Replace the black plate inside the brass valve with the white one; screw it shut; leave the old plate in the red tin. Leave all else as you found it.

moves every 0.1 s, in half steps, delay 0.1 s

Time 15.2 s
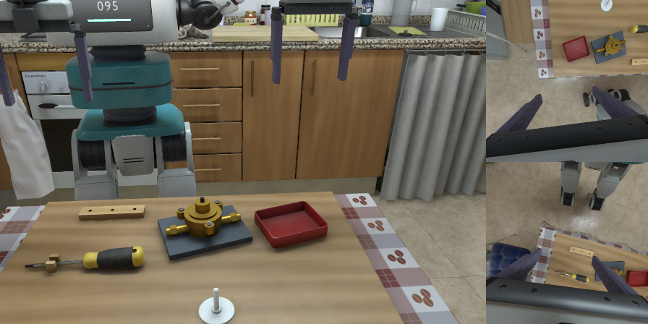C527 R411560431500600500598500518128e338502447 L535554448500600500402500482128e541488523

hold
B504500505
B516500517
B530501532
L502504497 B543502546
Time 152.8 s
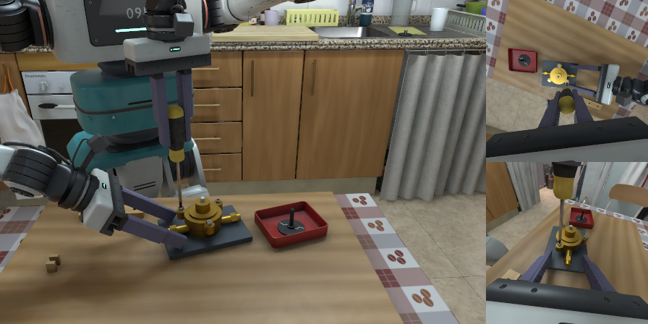C527 R471613403575560528535500406076e351545390 L472571410500600499407500463028e531508456

L501506498500620500500
L501506498500620500500
L501506498500618500500e502516496
L501506498500618500500
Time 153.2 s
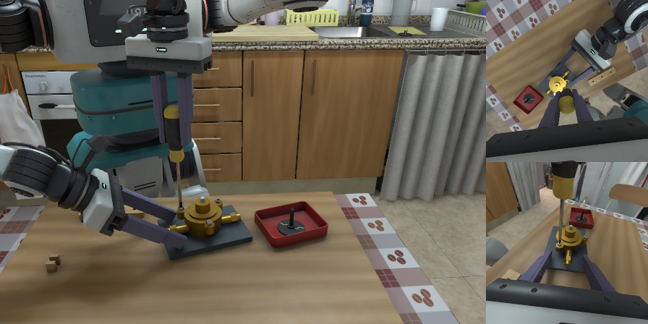C527 R471613403575560528535500406076e351545390 L472571410500600499413500550028e531511456

L501506498500618500500
L499506497500618500500e498516495
L499506497500618500500
L499506497500618500500
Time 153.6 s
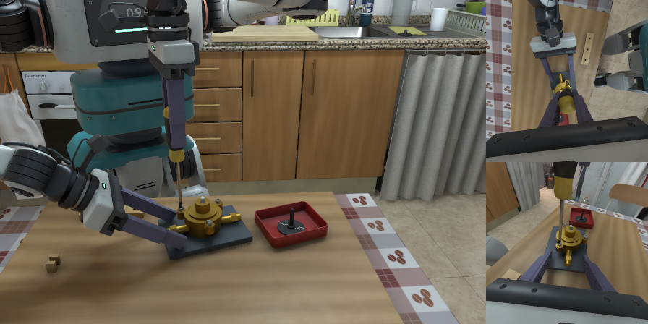C527 R471613403575560528535500406076e351545390 L472571410500600499485501599028e531514455

L501506498500618500500e501512498
L501506498502618501500
L501506498502618501500
L499506497500618500500e499512497
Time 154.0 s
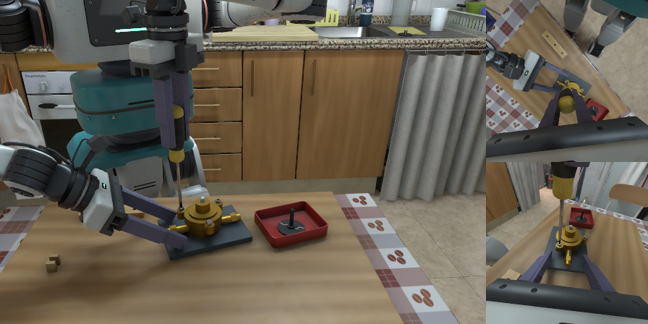C527 R471613403575560528535500406076e351545390 L472571410500600499559500581028e531516455

L498504499500606500500
L500496500500558500500
L501490498502502501500
L501488498501444503500e501486503
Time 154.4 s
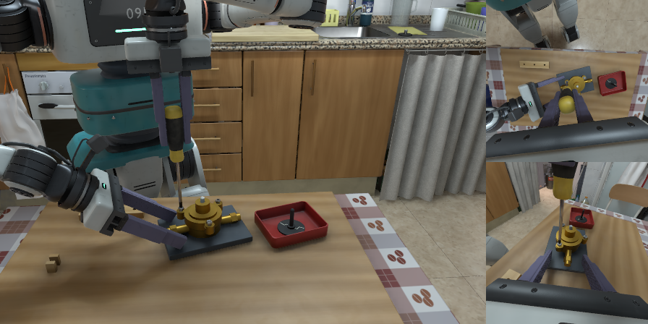C527 R471613403575560528535500406076e351545390 L472570410500600499597500525028e531517454

L500494500499404502500e501486503
L502500501500388500500
L503502499502384501500e499486502
L501500498502382501500
